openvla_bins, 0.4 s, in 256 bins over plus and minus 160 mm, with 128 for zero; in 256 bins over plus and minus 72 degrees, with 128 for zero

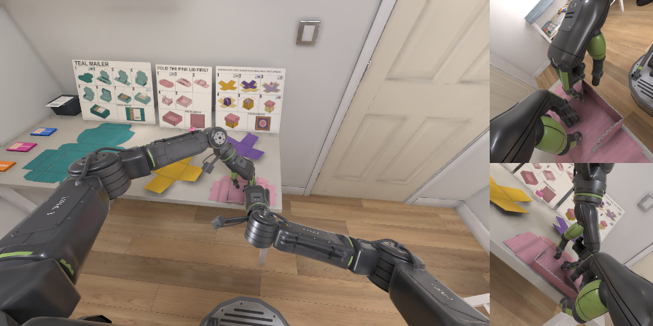R 19 139 630, -1 44 90, -1 -90 44, 16, tips 15 27 124, 15 72 125, 6 44 73, -10 40 65, -21 39 59. L -12 89 685, -7 68 73, -96 -24 13, 14, tips 15 -32 125, 24 -61 125, 6 -61 125, -10 -40 66, -21 -39 60. Base. Head 6 46. Camera 1372, 0 -69 -72

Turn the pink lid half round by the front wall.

154 142 121 128 128 128 50 128 128 128 128 126 128 128 128 128 128 128 128 128 128 128 128 105 100 130 134 134 55 128 129 128 127 129 127 128 127 128 128 128 128 128 128 128 128 128 128 128 128
